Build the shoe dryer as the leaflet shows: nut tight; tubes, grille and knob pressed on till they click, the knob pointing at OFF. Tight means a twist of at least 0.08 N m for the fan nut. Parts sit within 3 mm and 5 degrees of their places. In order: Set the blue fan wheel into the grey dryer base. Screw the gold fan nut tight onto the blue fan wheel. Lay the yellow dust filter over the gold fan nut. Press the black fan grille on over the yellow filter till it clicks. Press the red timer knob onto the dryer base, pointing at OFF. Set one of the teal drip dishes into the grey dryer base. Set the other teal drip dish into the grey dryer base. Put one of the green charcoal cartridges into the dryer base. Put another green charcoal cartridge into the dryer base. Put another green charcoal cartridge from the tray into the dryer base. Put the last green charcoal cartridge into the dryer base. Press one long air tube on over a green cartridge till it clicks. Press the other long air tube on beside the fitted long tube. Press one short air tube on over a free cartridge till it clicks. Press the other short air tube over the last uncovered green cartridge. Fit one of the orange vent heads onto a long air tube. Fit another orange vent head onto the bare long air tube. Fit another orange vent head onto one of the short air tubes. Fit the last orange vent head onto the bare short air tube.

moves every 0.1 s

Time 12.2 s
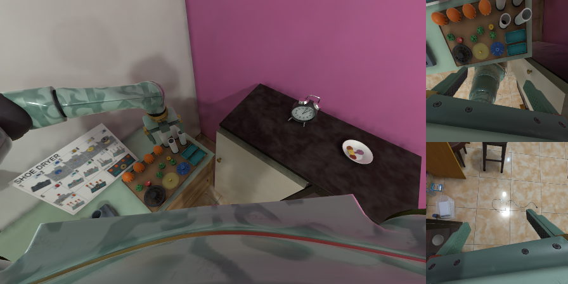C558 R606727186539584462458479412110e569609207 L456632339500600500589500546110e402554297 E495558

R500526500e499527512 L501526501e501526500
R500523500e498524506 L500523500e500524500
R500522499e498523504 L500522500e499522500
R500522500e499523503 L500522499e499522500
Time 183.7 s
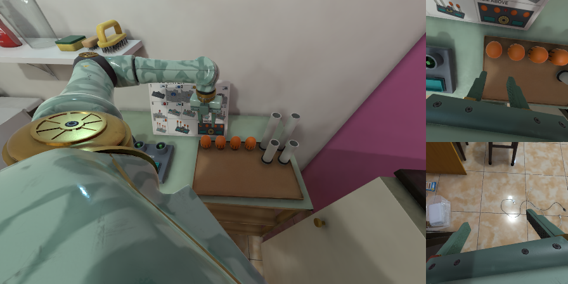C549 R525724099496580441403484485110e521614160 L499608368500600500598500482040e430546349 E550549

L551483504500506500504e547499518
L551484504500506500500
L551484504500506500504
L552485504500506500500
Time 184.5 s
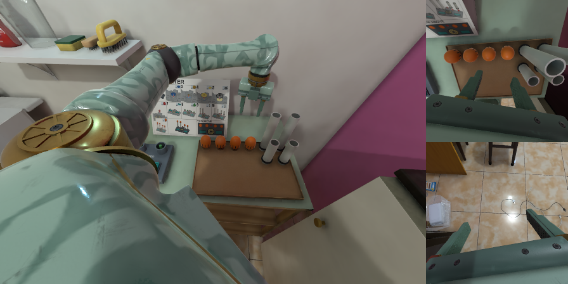C549 R525724099496580441403484485110e520614160 L542595371499600499594500465056e473544355 E550549

L553490504501506500503
L551494504501506500500
L546498504501506499500
L532505503501504499500
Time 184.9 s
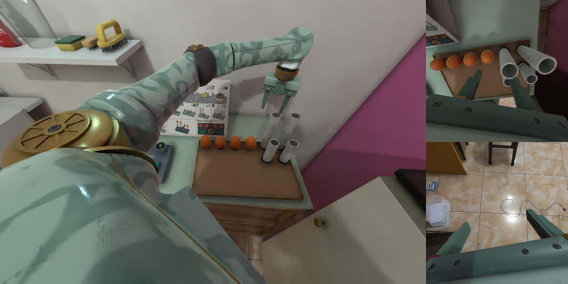C549 R525724099496580441403484485110e520614161 L563592373499600499590501457059e496543349 E550549

L518510502501502499500
L507508502
hold
hold
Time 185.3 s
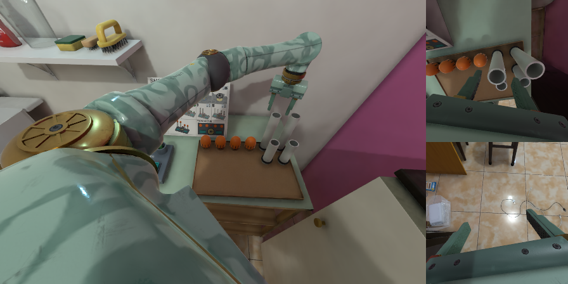C549 R525724099496580441403484485110e520614160 L568595373500600500589500455059e502544346 E550549

hold
L499507499
L498514497
L498520497
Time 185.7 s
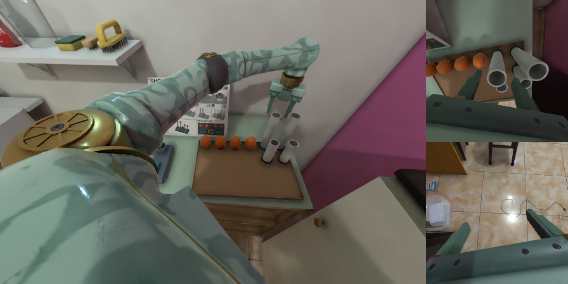C549 R525724099496580441403484485110e520614160 L568599373500600500589500455059e501546346 E550549

L499522499
L500524500
L500523499
L500520499
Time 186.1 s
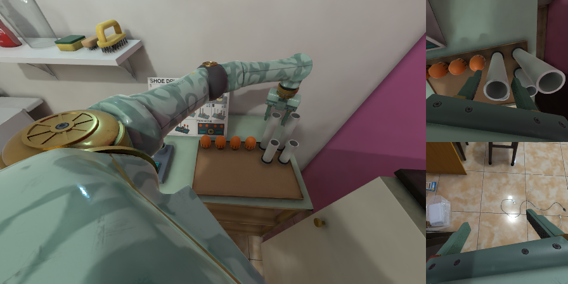C549 R525724099496580441403484485110e520614160 L568609372500600500589500455059e501551346 E550549

L499516500500501499500
L500509500
hold
L500500500
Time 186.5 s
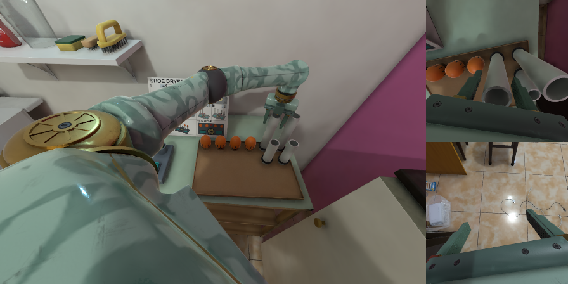C549 R525724099496580441403484485110e520614160 L568612372500600500589500454059e501553345 E550549

L500500500500500500460
L499500500500500500460
L500499500500500500460
L500499500500500500490
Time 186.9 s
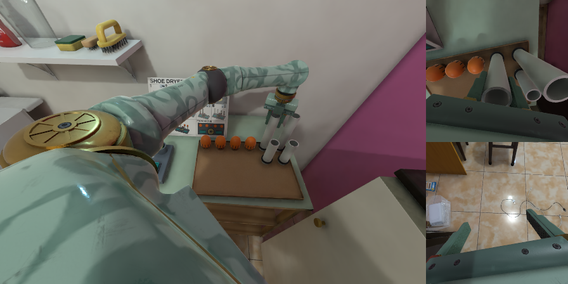C549 R525724099496580441403484485110e520614160 L568612372500600500589500454040e501553345 E550549

L500499500500500500490
L500499499500500500490
hold
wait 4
L499490500
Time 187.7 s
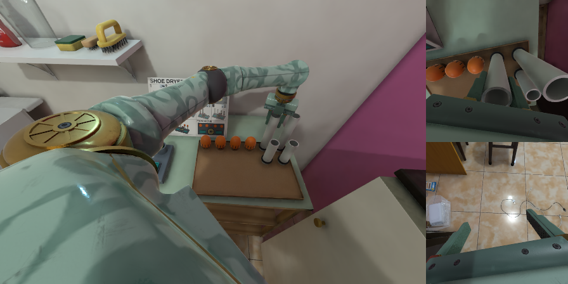C549 R525724099496580441403484485110e520614160 L568612372500600500589500454040e501553345 E550549

L500480500
L500469500
L500463500
L499455500
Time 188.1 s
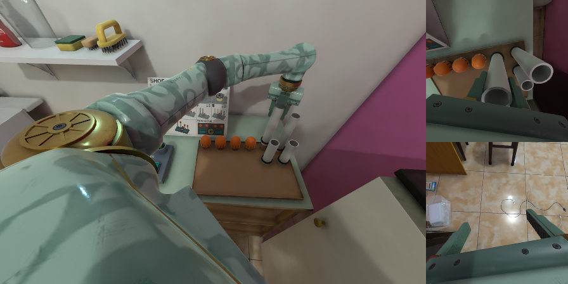C549 R525724099496580441403484485110e520614160 L568599372501600500589499454040e500548346 E550549

L495450500500499501500
L480453500500497501500
L464463500500496501500
L451476500500495501500
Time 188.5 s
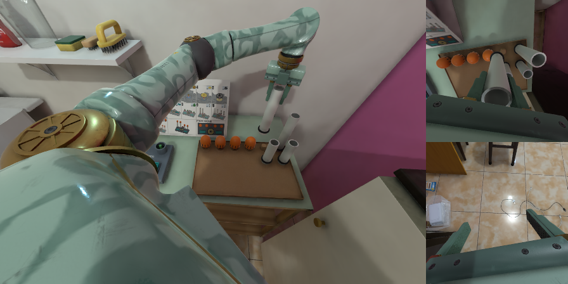C549 R525724099496580441403484485110e520614161 L558581372500600501591500458040e493539350 E550549

L445486500500494501500
L443491499499494501500
L443492499499494502500
L442493499500494502500
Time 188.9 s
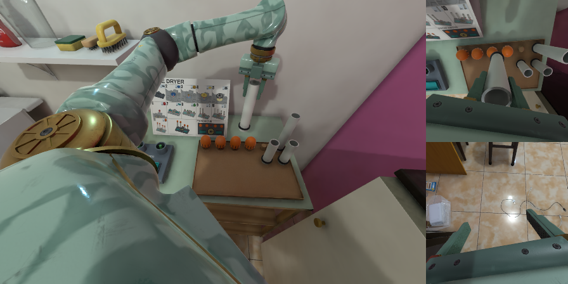C549 R525724099496580441403484485110e520614160 L535577372499600501594502466040e470536355 E550549

L442494499500494502500
L442495498499493501500
L443495499499493501500
L443494499500494502500
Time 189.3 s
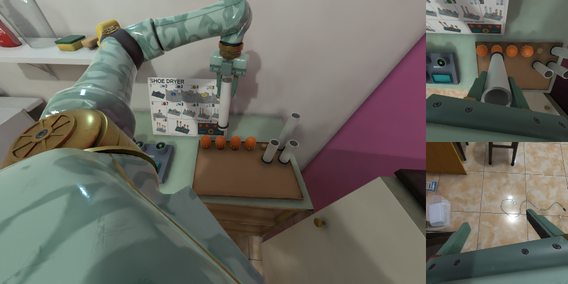C549 R525724099496580441403484485110e520614160 L512575372498600501597502474040e447535354 E550549

L443494499500494502500
L443495499500494502500
L442496499500494502500
L442497499500494501500
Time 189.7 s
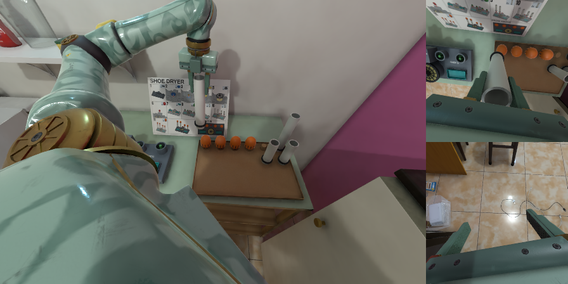C549 R525724099496580441403484485110e520614160 L488573372496600502598504482040e428537347 E550549

L443497499499493501500
L443497499499493502500
L443497499500494502500
L443498499500494502500e467506469
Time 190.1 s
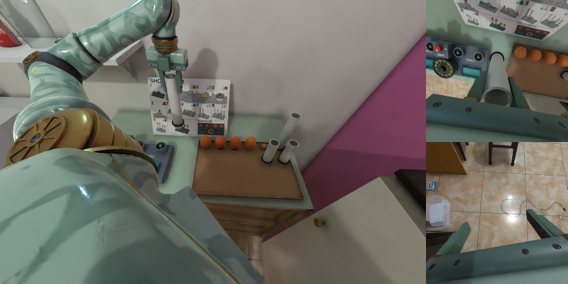C549 R525724099496580441403484485110e520614160 L464572371495600501599505491040e412542337 E550549

L442498499500494501500e468500466
L442498498499494502500e470494465
L442499499500493502500e473492465
L443499499500493502500e477490466
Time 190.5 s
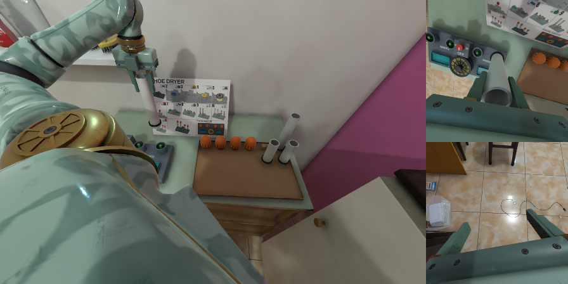C549 R525724099496580441403484485110e521614160 L441572371493600500600507501040e399541323 E550549

L443499499500494501500e480490467
L443500499500494501500e483487468
L443500499500494501500e486486470
L443500499500494502500e490489475
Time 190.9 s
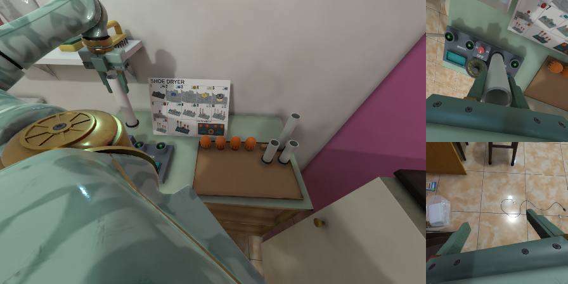C549 R525725099496580441403484485110e521614160 L417572371492600499599508509040e392537310 E550549

L444500499500494502500e492499480
L444501499500494502500e494501484
L444501499500494501500e496499488
L443502499500494502500e497503492
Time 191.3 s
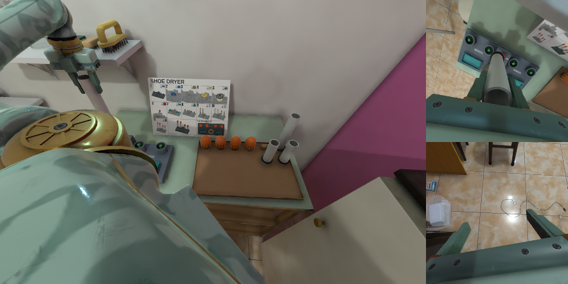C549 R525724099496580441403484485110e521614160 L393572370491600498598509518040e389536303 E550549

L444502500500494502500e499508498
L444502500500494502500e500511503
L445505500500494502500e502513507
L449512500500494502500e503515510
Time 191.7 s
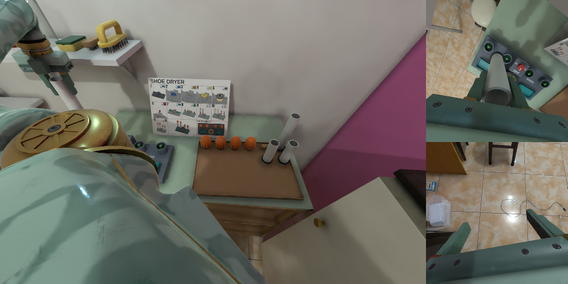C549 R525725099496580441403484485110e521614160 L370575370489599497596511526040e389540303 E550549

L456521500500495502500e504520511
L468529500501497501500
L480533501501498501500
L491530501
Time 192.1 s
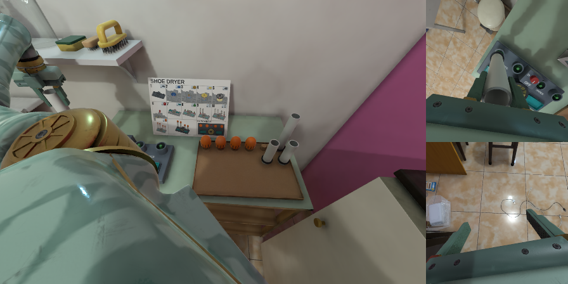C549 R525725099496580441403484485110e521614160 L357587370489599497594512531040e391548306 E550549

L498523501
L501512501
hold
hold
hold
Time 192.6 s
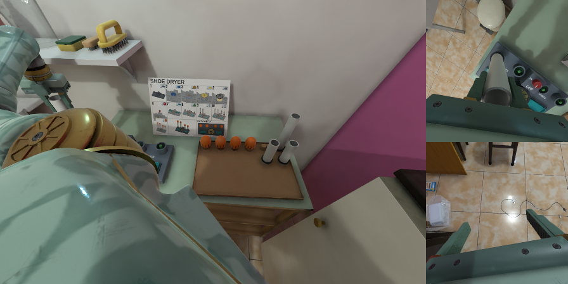C549 R525725099496580441403484485110e521614160 L357592370488599497594512531040e391551306 E550549

hold
hold
L501499500
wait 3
L500501500
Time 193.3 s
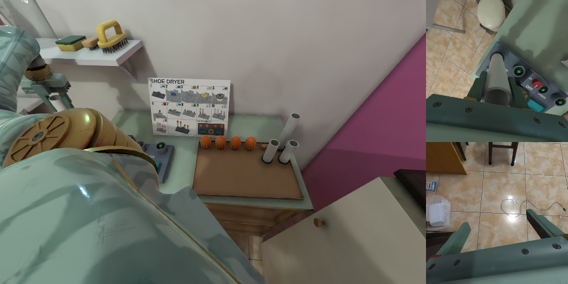C549 R525725099496580441403484485110e521614160 L358592370488599497594512531040e391551306 E550549

L501503500
L501504500
L501505500499500500500
L501505500e502506502
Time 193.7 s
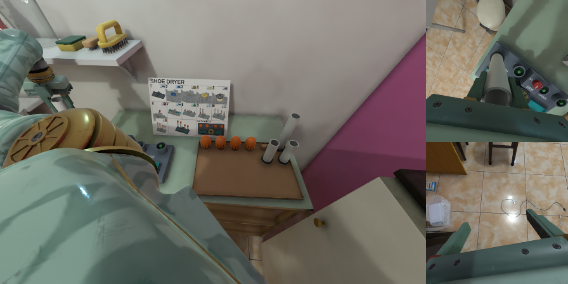C549 R525725099496580441403484485110e521614160 L358594370488599496594512531040e391552306 E550549

L501505500
L500505500
L500505500
L500505500
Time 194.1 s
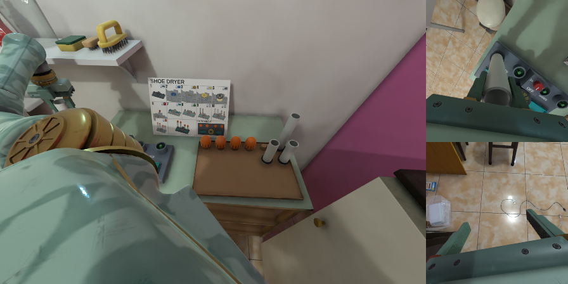C549 R525725099496580441403484485110e521614160 L358596370488599496594512531040e391554307 E550549

L500504500
L500503500
L501503500
L502502500
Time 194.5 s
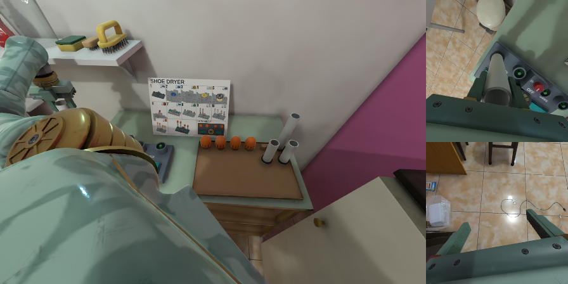C549 R525725100496580441403484485110e521614161 L358598370488599496594513531040e391554307 E550549

L503502500500500499500
L503502501
L502502501
L500501500501500497500
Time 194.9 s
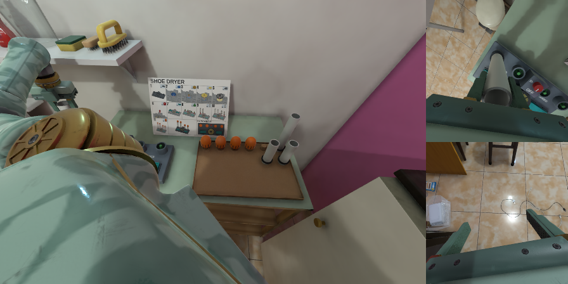C549 R525725099496580441403484485110e521614160 L359599370488599496594512530040e391555306 E550549

L498500499501500496500
L497500499501500495500
L497500499501500496500
L497500499501500496500
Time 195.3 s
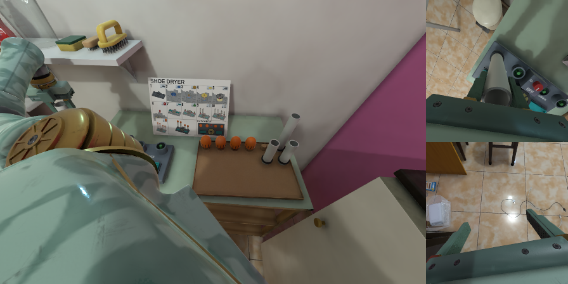C549 R525725099496580441403484485110e521614160 L357599370493600498595508531040e392555307 E550549

L497500498501500496500
L496500498501500496500
L496501498501500496500
L496501499501500497500
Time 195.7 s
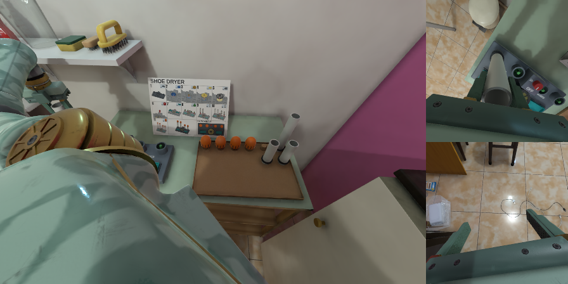C549 R525725099496580441403484485110e521614160 L355599369498600499595503531040e392555307 E550549

L496501499501500497500
L496501499
L498503499
L499504499500500500500
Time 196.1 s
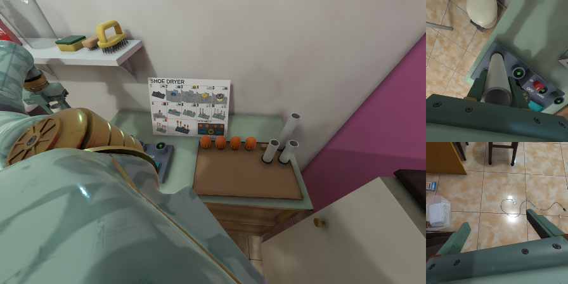C549 R525725099496580441403484485110e521614160 L354601369500600500595500531040e392555308 E550549

L499505499
L500505500
L500506500
L499509500
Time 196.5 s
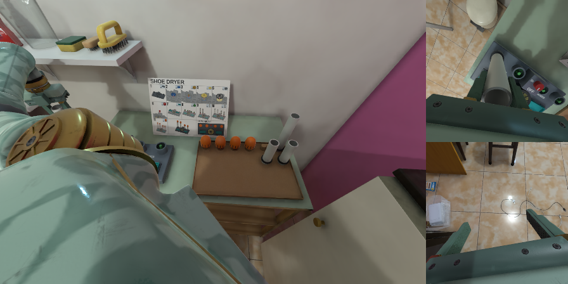C549 R525725100496580441403484485110e521614161 L354601369500600500595500530040e392555309 E550549

L499511500
L499501501
hold
L500500501
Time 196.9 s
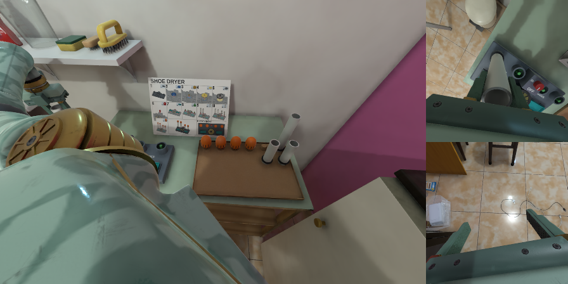C549 R525725100496580441403484485110e521614161 L354601369501600500595499530040e393555309 E550549

hold
hold
hold
L501499500
L501498500
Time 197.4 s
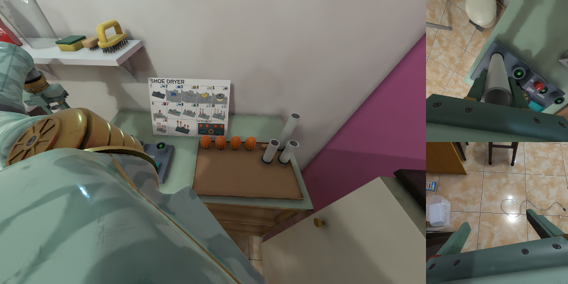C549 R525725099496580441403484485110e521614160 L354601369501600500595499530040e393555308 E550549

hold
hold
L501498500500500501516
hold
hold
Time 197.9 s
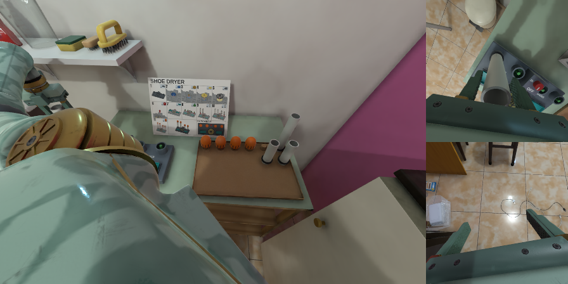C549 R525725099496580441403484485110e521614160 L354601369501600501595499530056e392555308 E550549

hold
L499495500
L500486500
L501474500
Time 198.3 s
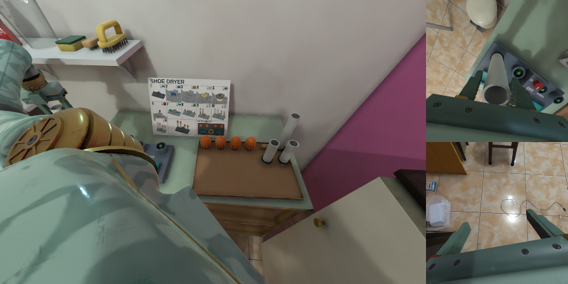C549 R525725099496580441403484485110e521614160 L354598369500600501595500530056e392554308 E550549

L501465500
L507462500
L518464501500501500500
L533473501501503500500
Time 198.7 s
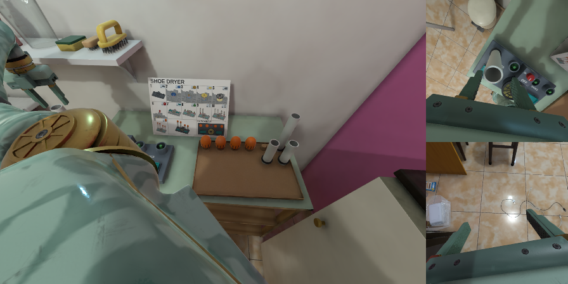C549 R525725099496580441403484485110e521614160 L357584369500600501595500530056e391546307 E550549

L547487501501504500500e493498480
L555498500501505500500e493502480
L559503500501505500500e495502484
L559504500502505499500e497501489
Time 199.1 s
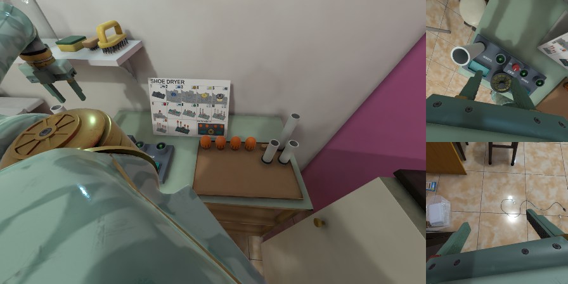C549 R525725100496580441403484485110e522614160 L378581370498600503597501524056e388546300 E550549

L559504500502505499500e499501496
L559504501501505499500e500499500
L559504501501506499500e501497505
L559504501502506499500e502497508
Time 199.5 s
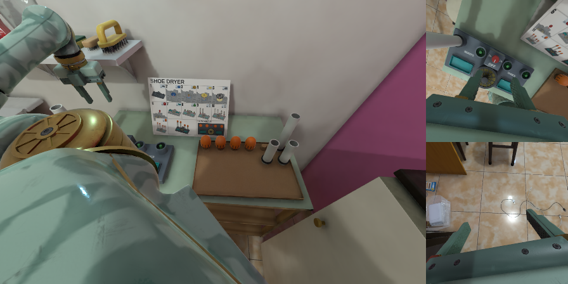C549 R525725099496580441403484485110e521614160 L402582370498600506599501516056e388545299 E550549

L559504501502505499500e504498513
L559504501502505499500e505497517
L559504501502505500500e507496521
L559503500502505500500e509496524
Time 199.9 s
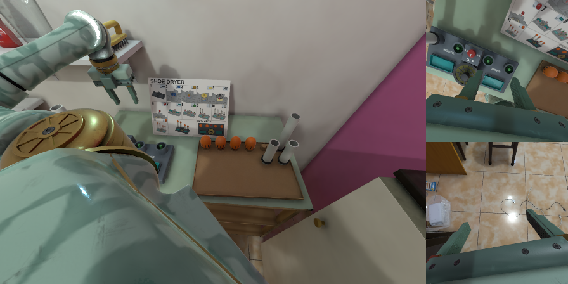C549 R525725099496580441403484485110e522614160 L426583371498600509600501509056e390544306 E550549

L559503500502505499500e512496528
L558503501502506499503e515497531
L558503502502506499500e519497535
L559503501502505499500e523497537
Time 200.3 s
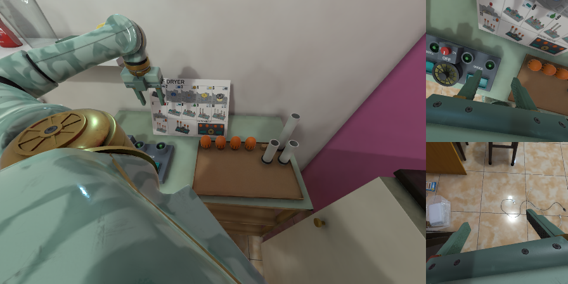C549 R525725099496580441403484485110e521614160 L450585371499599512600501502059e396542318 E550549

L559503501502505499500e526497537
L558503501502505499500e530498537
L557503501502505499500e534499537
L557503501502505500500
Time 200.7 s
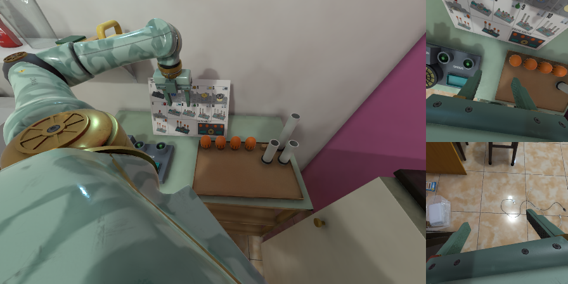C549 R525725099496580441403484485110e521614160 L474586372500599515600500495059e409541334 E550549

L557503501502506500500
L558503501502506499500
L557502501502505499500
L557502501502505499500
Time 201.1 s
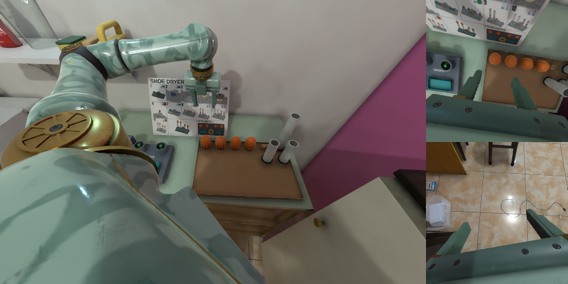C549 R525725099496580441403484485110e521614160 L498587372501599517599501487059e427542347 E550549

L557503501503505499500
L558503502503505499500
L557503502503505499500
L557502502502506499500e551499509
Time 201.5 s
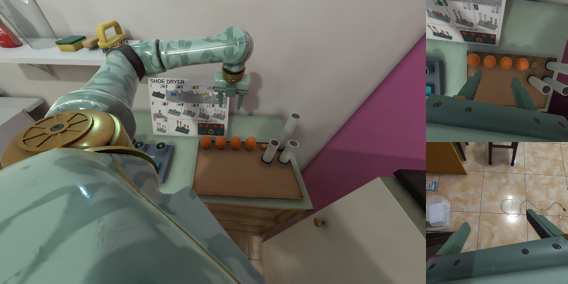C549 R525725099496580441403484485110e521614160 L522588372503598520598501480059e449543355 E550549

L557502502502506499500
L558502502503505499500
L557503502503505499500
L557502502503505499500
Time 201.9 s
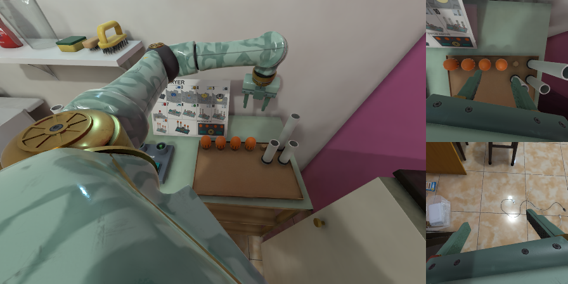C549 R525725100496580441403484485110e522614160 L546590373505597522596501473059e472544356 E550549

L557502502503505498500
L558503502503505498500
L558503503503505498500
L556504502502505499500
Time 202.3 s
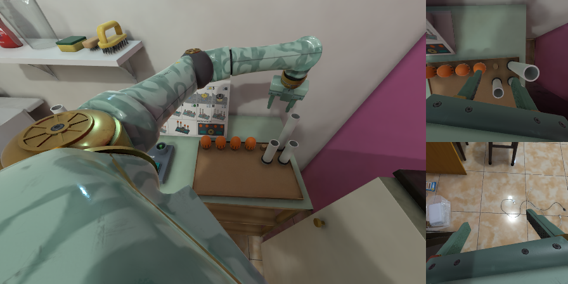C549 R525725099496580441403484485110e522614160 L570591373508597525594501466059e495545349 E550549

L553506502502505499500
L543510502503505499500
L527513502
L512511503
